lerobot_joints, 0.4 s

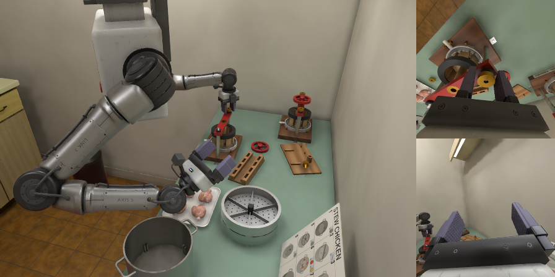R joints -59 10 25 139 -8 44 35, 199 -324 1257, 82 28 49, 28 -96 9, 94. L joints 14 38 -17 97 40 -98 121, 456 377 1010, 0 0 -100, 97 23 0, 38. Torso joints 666. Base. Camera -6 -991 1757, 21 81 -54, 97 -25 0
{"right_j1.pos": -58.9, "right_j2.pos": 10.1, "right_j3.pos": 25.1, "right_j4.pos": 139.2, "right_j5.pos": -8.3, "right_j6.pos": 43.7, "right_j7.pos": 35.2, "right_grip.pos": 100, "left_j1.pos": 13.7, "left_j2.pos": 37.9, "left_j3.pos": -16.7, "left_j4.pos": 97.0, "left_j5.pos": 40.5, "left_j6.pos": -98.5, "left_j7.pos": 121.0, "left_grip.pos": 41, "t1.pos": 666.0, "forward.pos": 0.0, "left.pos": 0.0, "turn_left.pos": 0.0}

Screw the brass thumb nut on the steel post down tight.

{"right_j1.pos": -58.9, "right_j2.pos": 10.1, "right_j3.pos": 25.2, "right_j4.pos": 139.2, "right_j5.pos": -8.3, "right_j6.pos": 43.7, "right_j7.pos": 35.2, "right_grip.pos": 100, "left_j1.pos": 13.7, "left_j2.pos": 37.7, "left_j3.pos": -16.5, "left_j4.pos": 96.9, "left_j5.pos": 40.3, "left_j6.pos": -98.6, "left_j7.pos": 122.0, "left_grip.pos": 24, "t1.pos": 666.0, "forward.pos": 0.1, "left.pos": 0.1, "turn_left.pos": 0.0}
